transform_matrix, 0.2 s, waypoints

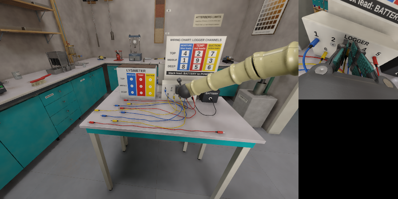R 983 -135 969, 94 2 -35, 3 -100 1, 12. Base. Camera 140 9 1318, 88 9 -47, 10 -99 0
matrix: 0.353 0.027 0.935 0.983 0.019 -1.000 0.022 -0.135 0.936 0.010 -0.353 0.969; gripper: 0.012
base: 0.000 0.000 0.000

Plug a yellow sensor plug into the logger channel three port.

matrix: 0.329 0.029 0.944 0.995 0.017 -1.000 0.024 -0.135 0.944 0.008 -0.330 0.968; gripper: 0.000
